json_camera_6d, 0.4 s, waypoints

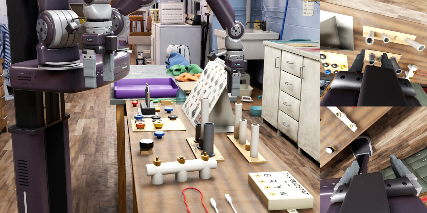R -158 -71 1182, 0 97 23, -32 22 -92, 94. L 269 -56 1656, 0 97 22, 10 22 -97, 51. Base. Camera 527, 0 -97 -23
{"right": {"position": [-0.158, -0.071, 1.182], "rotation": [0.947, 0.073, -0.313, -0.322, 0.221, -0.921], "gripper": 0.094}, "left": {"position": [0.269, -0.056, 1.656], "rotation": [0.995, -0.026, 0.093, 0.096, 0.223, -0.970], "gripper": 0.051}, "base": [0.000, 0.000, 0.000]}

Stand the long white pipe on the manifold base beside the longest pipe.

{"right": {"position": [-0.159, -0.071, 1.181], "rotation": [0.947, 0.073, -0.313, -0.322, 0.221, -0.921], "gripper": 0.094}, "left": {"position": [0.293, -0.052, 1.680], "rotation": [0.995, -0.034, 0.098, 0.103, 0.222, -0.970], "gripper": 0.051}, "base": [0.000, 0.000, 0.000]}
